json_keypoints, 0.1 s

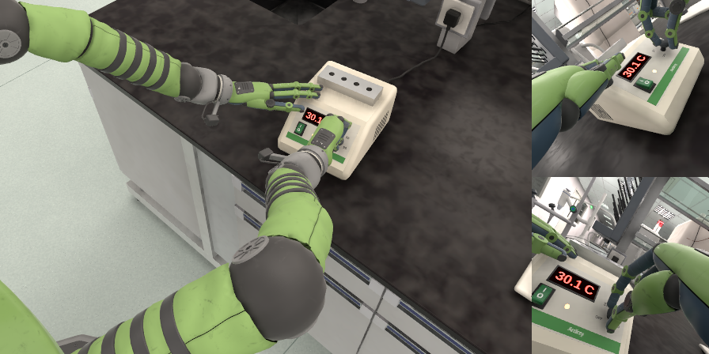R 845 -179 104, 65 10 -75, 75 7 66, 4, tips 13 24 148, 24 50 144, 6 37 78. L 832 -5 54, 40 -20 -90, -72 53 -44, 31, tips 63 -122 85, 27 -162 112, 4 -174 119. Camera 214 -543 885, 45 41 -79, 67 -74 0
{"right": {"points": [766.8, -190.9, 193.9, 836.3, -179.6, 96.0, 854.3, -177.9, 112.0], "thumb": [12.9, 24.3, 147.8], "index": [24.2, 50.5, 143.9], "middle": [5.6, 36.5, 78.0]}, "left": {"points": [784.6, 19.2, 162.0, 813.8, 8.7, 43.3, 850.6, -18.4, 65.6], "thumb": [62.7, -122.2, 84.7], "index": [27.0, -162.3, 112.0], "middle": [4.1, -174.0, 118.7]}}

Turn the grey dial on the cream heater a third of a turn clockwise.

{"right": {"points": [767.6, -191.2, 193.5, 838.7, -179.9, 97.0, 853.6, -178.4, 110.2], "thumb": [8.4, 29.8, 146.8], "index": [24.8, 49.0, 142.4], "middle": [6.1, 35.9, 78.3]}, "left": {"points": [785.7, 18.3, 153.3, 815.0, 7.7, 36.0, 841.8, -11.8, 50.0], "index": [27.0, -152.4, 122.1], "middle": [3.7, -167.8, 125.0]}}
